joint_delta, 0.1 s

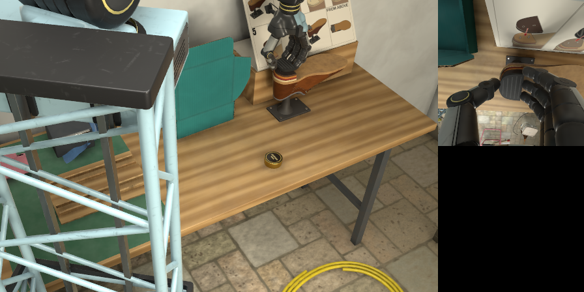R joints 16 85 -6 56 11 38 24, 849 -273 209, 3 0 -100, 65 -76 2, 44, tips 0 -34 175, 30 31 178, 0 33 178, -30 32 177. Torso joints 954. Base. Camera -554 -277 1095, 74 10 -67, 16 -99 2

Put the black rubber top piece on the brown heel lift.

R500502501498499494497485t500522494i500489497m500486497r500488497
